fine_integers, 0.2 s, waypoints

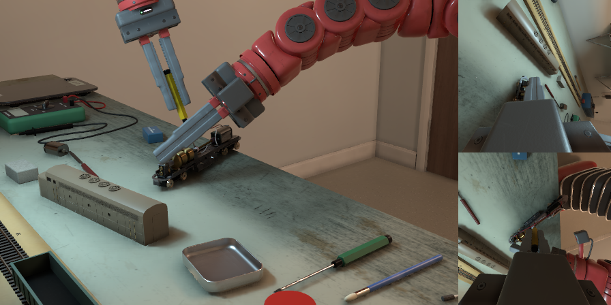R 591 -254 948, -17 30 -94, -91 31 26, 10. L 654 -186 899, 79 -22 -57, 43 -45 78, 0. Camera 991 447 1140, -54 -78 -32, -82 58 -3
59122,-25444,94829,-17454,25145,5385,987,65397,-18550,89915,20543,10901,8813,0

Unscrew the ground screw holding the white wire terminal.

59077,-25236,94898,-17496,25234,5153,54,65363,-18546,89775,20586,10930,8772,0
